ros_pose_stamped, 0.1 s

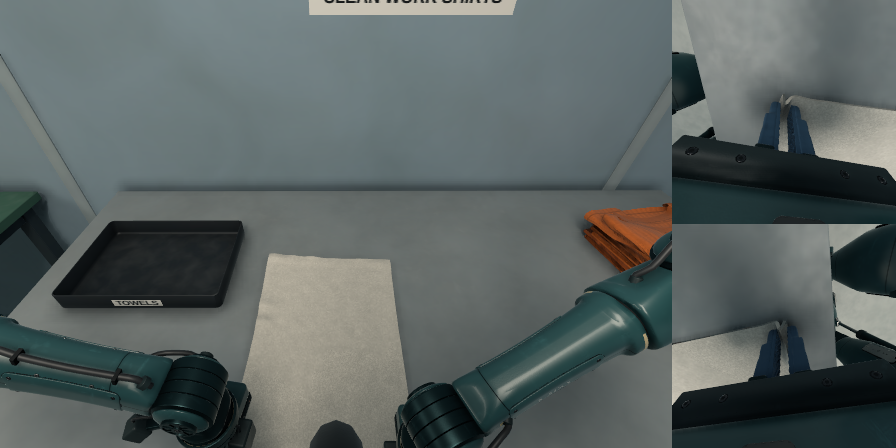R 234 -101 816, -1 1 -100, -100 2 1, 11. L 265 151 815, 0 0 -100, 99 -15 0, 11. Base. Head 0 40. Camera 114 0 1384, 77 0 -64, 0 -100 0
right_pose: {position: {x: 0.2337, y: -0.1011, z: 0.8159}, orientation: {x: -0.701, y: 0.713, z: 0.005, w: 0.001}}
right_gripper: {position: 0.0106}
left_pose: {position: {x: 0.2648, y: 0.1513, z: 0.8155}, orientation: {x: -0.759, y: -0.651, z: 0.002, w: 0.000}}
left_gripper: {position: 0.0110}
base: {forward: 0.0000, left: 0.0000, turn_left: 0.000}
head: {pan: 0.000, tilt: 0.699}

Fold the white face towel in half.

right_pose: {position: {x: 0.2327, y: -0.1022, z: 0.8130}, orientation: {x: -0.702, y: 0.712, z: 0.006, w: 0.001}}
right_gripper: {position: 0.0076}
left_pose: {position: {x: 0.2639, y: 0.1522, z: 0.8135}, orientation: {x: -0.759, y: -0.651, z: 0.005, w: 0.003}}
left_gripper: {position: 0.0080}
base: {forward: -0.0001, left: 0.0000, turn_left: 0.000}
